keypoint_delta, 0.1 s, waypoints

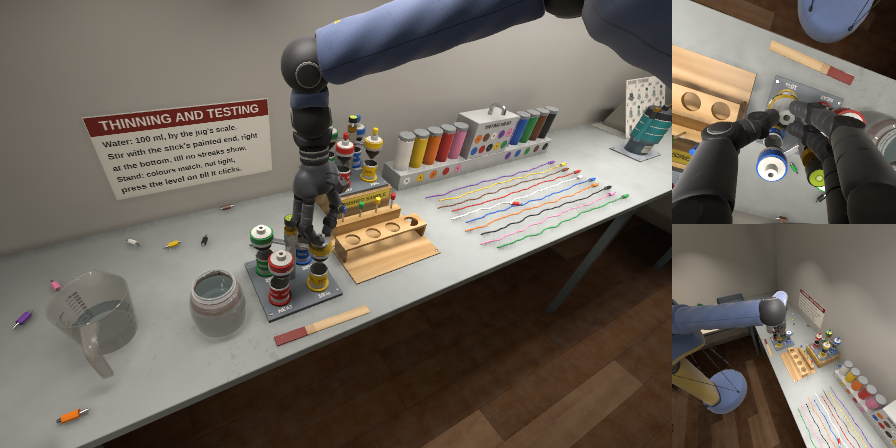R -1 510 590, 11 99 -12, -73 0 -68, 10, tips 0 -17 177, 15 15 178, -15 15 178. Base. Camera 695, 4 63 77, 100 -7 0

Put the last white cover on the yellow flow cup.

R501503500493499494507499507t500507497i500495499m500496499 B500500500
